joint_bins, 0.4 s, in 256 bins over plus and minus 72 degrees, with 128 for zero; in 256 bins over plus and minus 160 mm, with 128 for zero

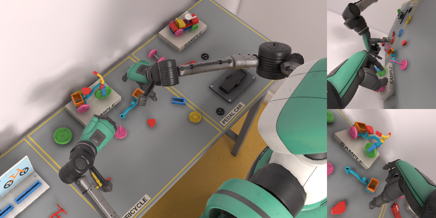R joints 64 20 -66 93 24 -85 51, 569 -21 67, 3 -15 -99, 99 12 1, 71, tips 15 -11 123, 16 105 124, 6 44 79, -10 41 66, -21 39 60. L joints 22 26 -2 96 86 -73 -92, 542 163 79, 51 -38 -77, 7 91 -40, 12, tips 15 -28 124, 15 -66 126, 7 -44 74, -10 -40 66, -22 -40 59. Torso joints 241. Base. Camera 35 566 1277, 30 -41 -86, -74 -67 6

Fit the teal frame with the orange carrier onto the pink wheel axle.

128 128 128 128 128 127 128 178 128 132 129 128 124 130 128 128 127 128 128 128 128 128 128 128 128 128 129 128 128 129 44 128 132 128 128 124 128 128 128 128 128 128 128 128 128 128 128 128 128 128
